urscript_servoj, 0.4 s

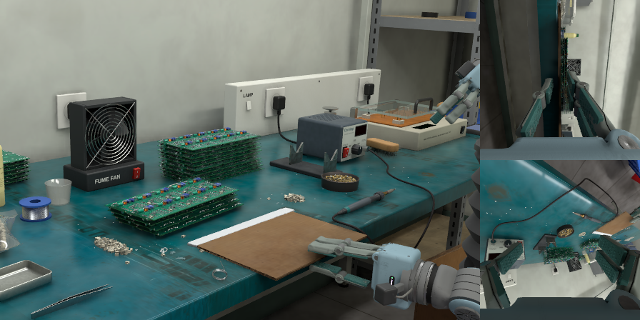R joints 23 42 115 73 -90 0, 437 -234 153, 43 53 -73, -55 79 26, 120. L joints -30 6 101 -137 -23 55, 362 289 3, 98 22 0, 0 0 100, 25. Torso joints 253. Camera -162 1078 401, 65 -72 -25, -74 -68 4
servoj([0.3928, 0.7352, 2.0122, 1.2786, -1.5747, 0.0023]) # right
rq_move(0) # right
servoj([-0.5192, 0.0987, 1.7689, -2.3995, -0.3998, 0.9571]) # left
rq_move(202) # left
set_torso([0.253])

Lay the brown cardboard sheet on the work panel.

servoj([-0.5191, 0.0989, 1.7694, -2.3962, -0.3979, 0.9537]) # left
rq_move(255) # left
